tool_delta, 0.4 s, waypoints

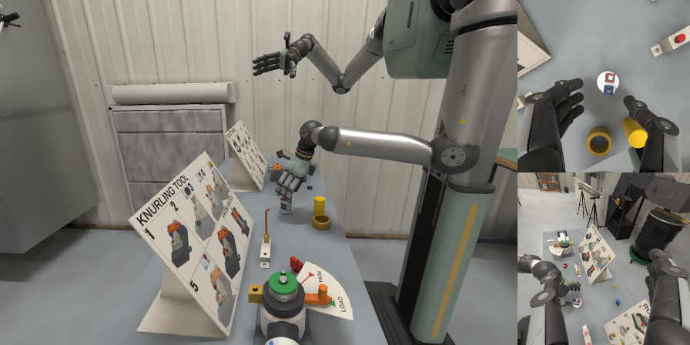R 56 -30 970, -51 37 -78, -86 -21 46, 126, tips 0 -75 145, 23 74 147, 0 74 147, -23 74 147. L 105 381 812, -25 95 17, 62 2 78, 60, tips 0 39 145, 23 -38 147, 0 -38 146, -23 -38 146. Base. Camera 475, -1 35 94, 100 3 0

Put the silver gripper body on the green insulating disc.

R500500500500500500500 L500508509498505502499t500500500i500501500m500501500r500501500 B500500500
